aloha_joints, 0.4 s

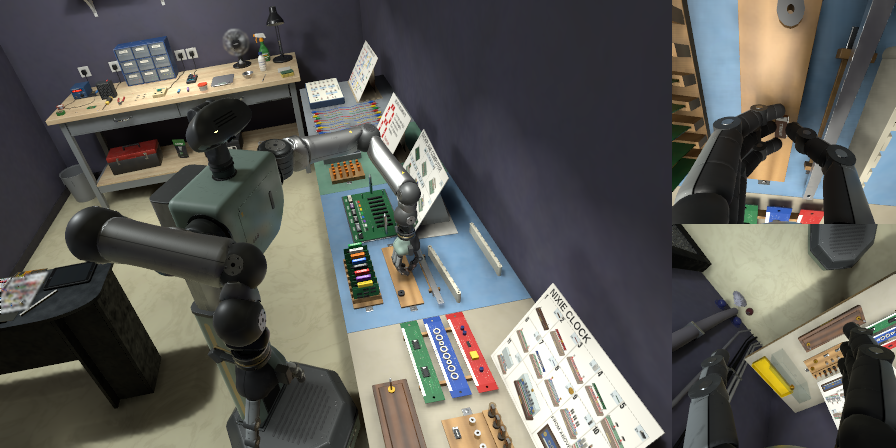R joints -6 139 1 94 -78 48 13, 429 -525 450, 0 0 -100, 0 100 0, 126, tips 0 -75 145, 23 74 147, 0 74 147, -23 74 147. L joints 78 56 -101 105 -72 -11 -12, 464 306 45, -1 -1 -100, 86 51 -1, 10, tips 0 11 144, 23 -8 144, 0 -16 147, -23 -8 145. Torso joints 804. Base. Camera 789 -895 1188, -35 73 -59, 93 34 -13
[1.366, 0.978, -1.756, 1.824, -1.251, -0.187, -0.208, 0.08, 0.000, 0.011, 0.144, 0.023, -0.008, 0.144, 0.000, -0.016, 0.147, -0.023, -0.008, 0.145, -0.112, 2.421, 0.025, 1.635, -1.355, 0.833, 0.223, 1.00, 0.000, -0.075, 0.145, 0.023, 0.074, 0.147, 0.000, 0.074, 0.147, -0.023, 0.074, 0.147, 0.804, 0.000, 0.000, 0.000]

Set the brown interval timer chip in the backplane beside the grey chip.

[1.358, 1.288, -1.753, 1.980, -1.234, -0.190, -0.386, 0.00, 0.000, 0.013, 0.144, 0.023, -0.012, 0.146, 0.000, -0.011, 0.146, -0.023, -0.012, 0.146, -0.115, 2.421, 0.026, 1.633, -1.354, 0.833, 0.223, 1.00, 0.000, -0.075, 0.145, 0.023, 0.074, 0.147, 0.000, 0.074, 0.147, -0.023, 0.074, 0.147, 0.804, 0.000, 0.000, -0.001]
